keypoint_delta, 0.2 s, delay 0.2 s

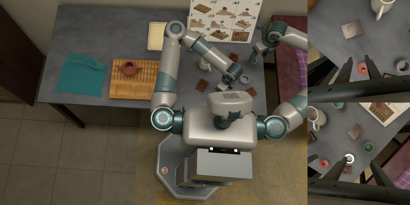R 541 1293 689, 0 100 0, 90 0 43, 80. L 349 1398 538, -3 100 2, 64 0 77, 42. Base. Camera 2264, -2 95 32, 100 2 0

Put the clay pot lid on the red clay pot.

R500500500 L553507472510500493503501499 B500500500
